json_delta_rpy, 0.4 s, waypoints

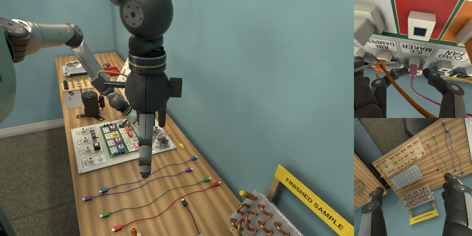R 540 -147 522, 0 0 -100, 0 100 0, 126, tips 0 -75 145, 23 74 147, 0 74 147, -23 74 147. L 457 595 52, 60 19 -77, -41 91 -10, 30, tips 0 30 142, 23 -99 131, 0 -17 142, -23 -99 132. Base. Camera 574 -517 807, 4 85 -53, 100 -2 5

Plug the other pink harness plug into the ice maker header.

{"right": {"position": {"x": -0.3, "y": 0.5, "z": -0.7}, "rotation": {"roll": 0.0, "pitch": -0.1, "yaw": 0.0}}, "left": {"position": {"x": -0.5, "y": -0.2, "z": -0.8}, "rotation": {"roll": -0.5, "pitch": -0.2, "yaw": -0.2}, "grip": 0.27, "thumb": {"thumb_x": 0.0, "thumb_y": -3.3, "thumb_z": 2.3}, "index": {"index_x": 0.0, "index_y": -4.0, "index_z": -3.7}, "middle": {"middle_x": 0.0, "middle_y": -8.3, "middle_z": 3.1}, "ring": {"ring_x": 0.0, "ring_y": -5.0, "ring_z": -4.4}}, "base": {"forward": 0.4, "left": -0.3, "turn_left": 0.0}}
